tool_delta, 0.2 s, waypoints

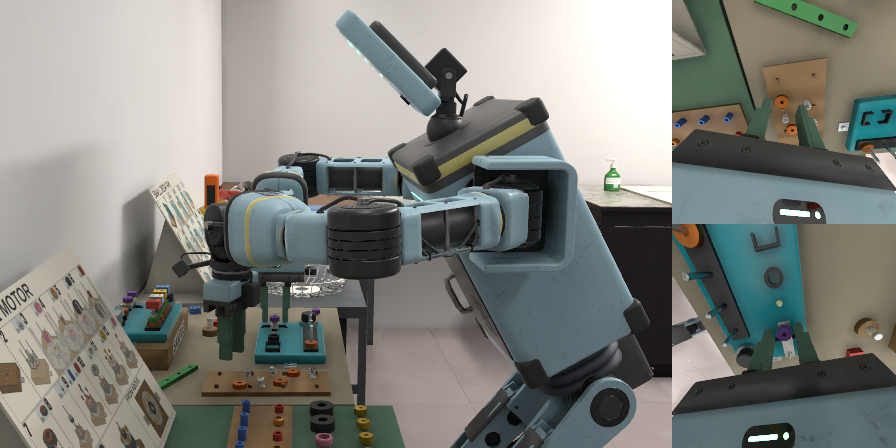R -114 446 1572, 0 100 0, -100 0 -9, 28. L -165 424 1294, 0 100 -1, 31 1 95, 35. Base. Camera 1297, 0 16 99, 100 -2 0

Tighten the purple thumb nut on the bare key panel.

R500500500500499443500 L500500500 B500500500
